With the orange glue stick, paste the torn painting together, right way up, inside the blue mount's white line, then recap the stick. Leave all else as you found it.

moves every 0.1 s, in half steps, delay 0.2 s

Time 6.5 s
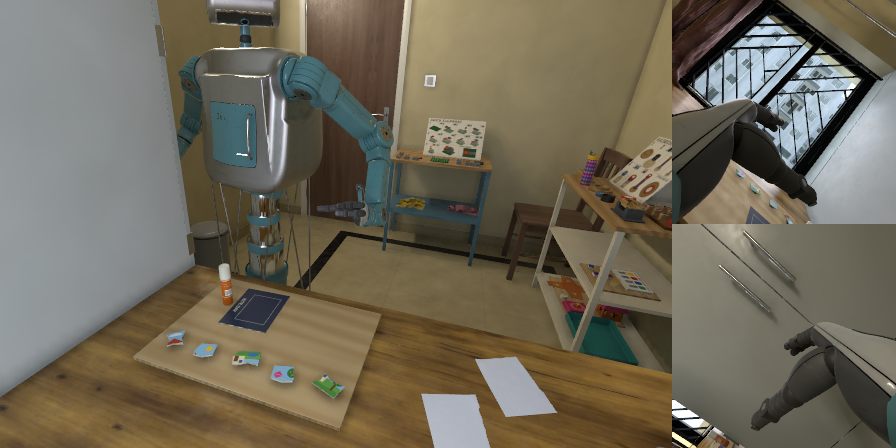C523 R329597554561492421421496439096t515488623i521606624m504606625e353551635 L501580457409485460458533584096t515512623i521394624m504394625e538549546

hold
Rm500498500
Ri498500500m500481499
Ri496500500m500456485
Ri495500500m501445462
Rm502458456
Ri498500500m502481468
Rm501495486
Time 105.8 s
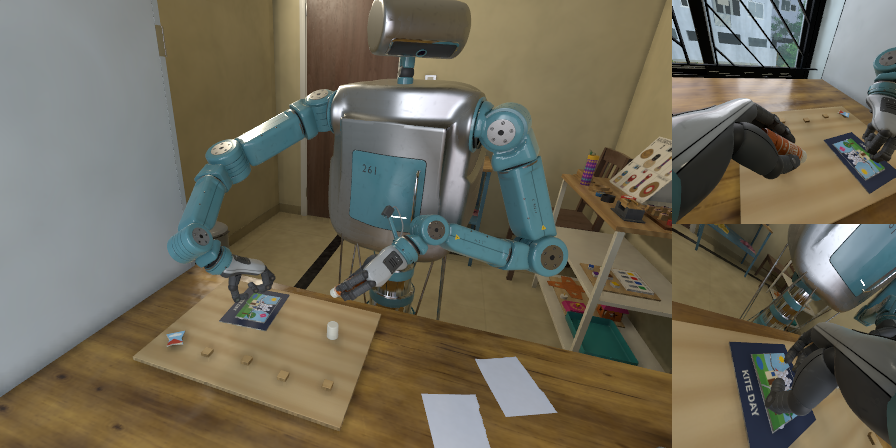C523 R457629430512599506587487547020t517523607i517571607m506543574e434556476 L511608412429567523531500595016t515470624i524439625m506439625e624594431

R500502500
R500510500
R500520500
R500522500
R500518500
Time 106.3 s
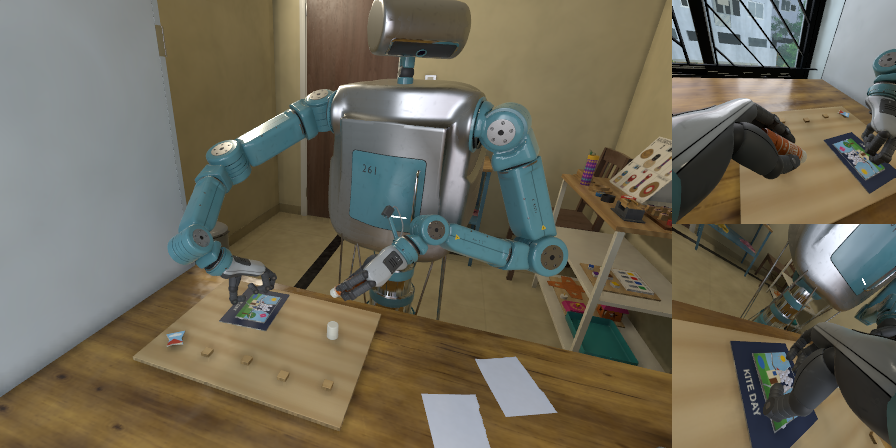C523 R457630430511599506588487546026t516518607i516576608m506543574e434557475 L511608412429567523531500595016t515470624i524439625m506439625e624594431

R500512500
R500508500
R502504501
R505502504e495494502
R506502505
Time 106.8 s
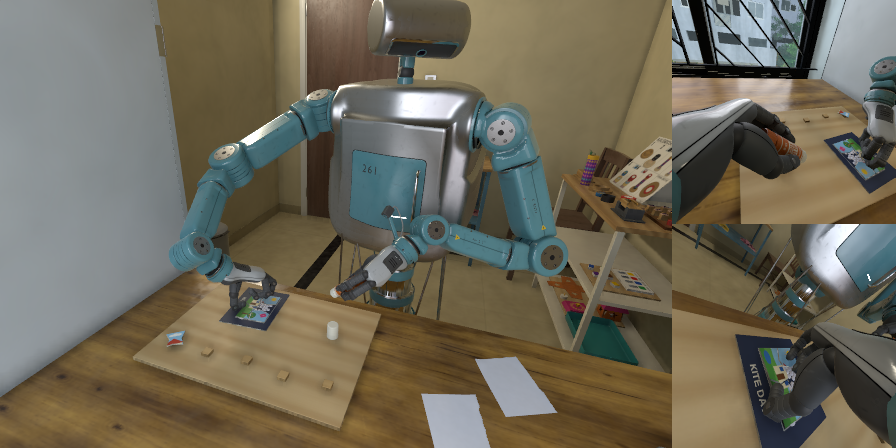C523 R457634430511599506588487546026t516518607i516576608m506543574e436559474 L511608412429567523531500595016t515470624i524439625m506439625e624594431

R505502507
R505502507
R504502506t501500500
hold
R501500503
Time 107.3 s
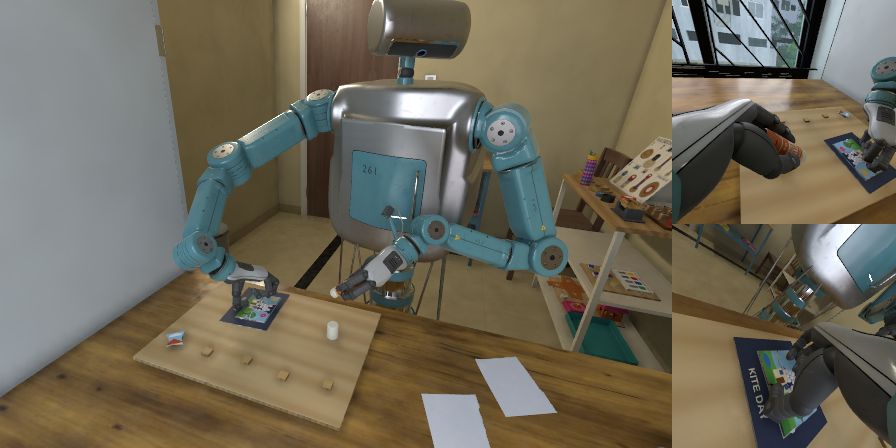C523 R458634431511599505588488546026t516518607i516576608m506543574e435558475 L511608412429567524531500595016t515470624i524439625m506439625e624594431

R502498501
R499494502499500502500
R496496503496500507500
R494500508495500511500
R493504510493500514500
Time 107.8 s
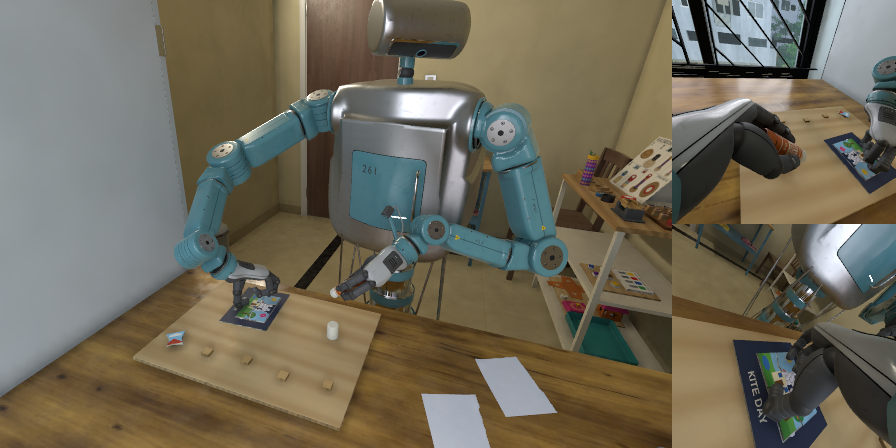C523 R458633432510599505588489547026t517518607i516576608m506543574e434558476 L511608412429567524531500595016t515470624i524439625m506439625e624594431

R493504510493500514500t500503500i500497500
R496502507t501509500i501492500 Li498513495
Rt501509500i501493500
Rt499501499i500499499m500500498
Rt499496500i500498500m500501500
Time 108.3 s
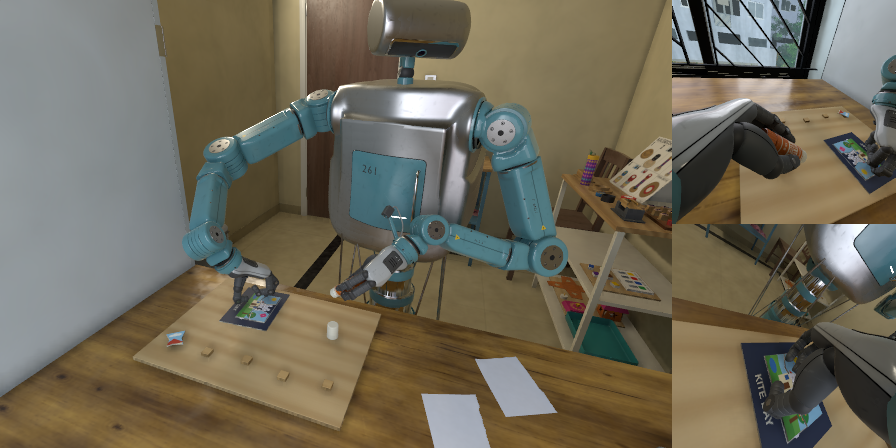C523 R456634433500600500588500547019t517523607i517571608m506543574e431556481 L511608412429567524531500595016t515470624i524440625m506439625e624594431

Rt500499500i501495500
Rt501502500i501496500m500500501
Rt501504500i501496500
Rt501505500i500498500
Rt500504500
